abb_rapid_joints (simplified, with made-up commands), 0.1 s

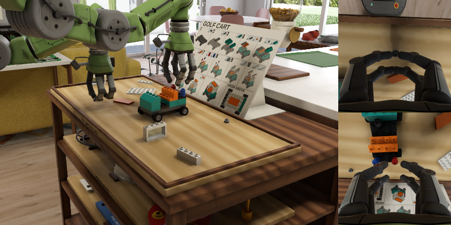R joints -19 35 27 48 124 142 50, 612 -12 115, 0 0 -100, -6 100 0, 26, tips 19 -21 147, 18 21 146, -18 21 146, -18 -21 146. L joints -14 -30 62 81 120 148 44, 403 118 44, 0 0 -100, 0 100 0, 10, tips 18 14 131, 18 -12 130, -18 -6 129, -18 5 129. Torso joints 755. Base. Camera -14 -950 404, 50 80 -34, 85 -53 1
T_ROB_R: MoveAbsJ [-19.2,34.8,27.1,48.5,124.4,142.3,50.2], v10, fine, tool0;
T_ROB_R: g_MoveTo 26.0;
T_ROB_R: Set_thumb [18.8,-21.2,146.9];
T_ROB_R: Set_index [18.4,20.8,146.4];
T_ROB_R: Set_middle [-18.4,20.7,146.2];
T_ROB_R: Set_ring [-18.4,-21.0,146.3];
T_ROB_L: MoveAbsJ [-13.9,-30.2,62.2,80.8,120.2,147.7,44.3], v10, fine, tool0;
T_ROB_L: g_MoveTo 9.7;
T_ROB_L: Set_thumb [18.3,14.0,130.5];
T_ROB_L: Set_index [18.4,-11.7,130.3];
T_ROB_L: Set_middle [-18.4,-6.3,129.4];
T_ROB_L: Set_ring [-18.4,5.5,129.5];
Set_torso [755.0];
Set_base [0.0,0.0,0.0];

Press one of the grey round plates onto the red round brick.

T_ROB_R: MoveAbsJ [-20.3,32.1,30.0,49.2,122.1,145.5,48.8], v150, fine, tool0;
T_ROB_R: g_MoveTo 25.7;
T_ROB_R: Set_thumb [18.8,-21.3,146.7];
T_ROB_R: Set_index [18.4,21.1,146.2];
T_ROB_R: Set_middle [-18.4,20.3,146.3];
T_ROB_R: Set_ring [-18.4,-20.8,146.2];
T_ROB_L: MoveAbsJ [-13.9,-30.3,62.2,80.8,120.2,147.7,44.2], v10, fine, tool0;
T_ROB_L: g_MoveTo 0.0;
T_ROB_L: Set_thumb [18.3,8.2,126.8];
T_ROB_L: Set_index [18.4,-1.7,124.9];
T_ROB_L: Set_middle [-18.4,1.0,124.8];
T_ROB_L: Set_ring [-18.4,-1.6,124.8];
Set_base [-0.2,0.1,0.0];
